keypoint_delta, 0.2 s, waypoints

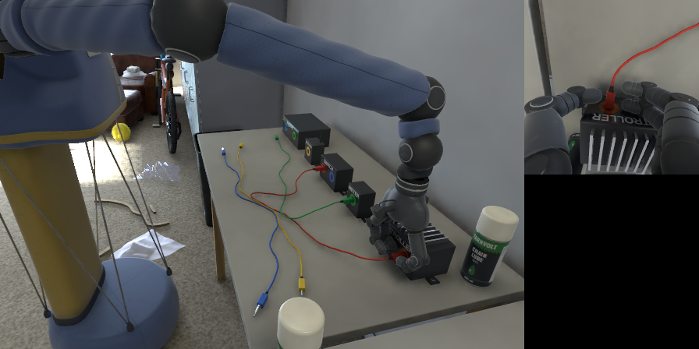R 299 528 599, -1 100 -1, -32 0 95, 29, tips 0 -26 158, 15 24 160, -15 27 160. Base. Camera 571, 0 47 88, 100 -1 0

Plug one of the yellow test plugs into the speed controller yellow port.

R484486496499500504508500497t500501500i500500500m500498500 B500500500
